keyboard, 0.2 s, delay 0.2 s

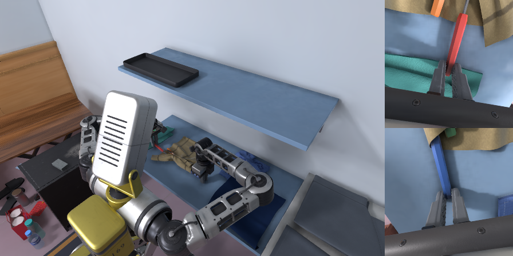R 31 856 684, 0 100 0, 65 0 76, 12. L -228 850 928, 1 100 0, -73 0 -68, 12. Base. Camera 873, -2 63 78, 100 3 0

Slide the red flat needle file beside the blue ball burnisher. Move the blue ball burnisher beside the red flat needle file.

R> d1 s1 x12 L> a2 w1 x12
